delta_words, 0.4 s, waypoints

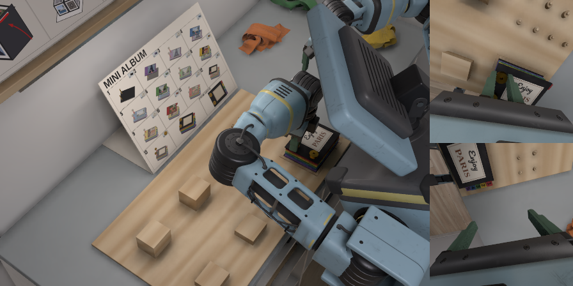R 309 1069 1159, 1 100 1, -82 0 57, 110. L 222 1157 981, -2 100 1, 45 0 89, 23. Base. Camera 1224, 0 76 65, 100 0 0

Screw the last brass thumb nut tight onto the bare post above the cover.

R right 0 L right 1 down 1 tipnear 2 cw 52 close 6 B500500500
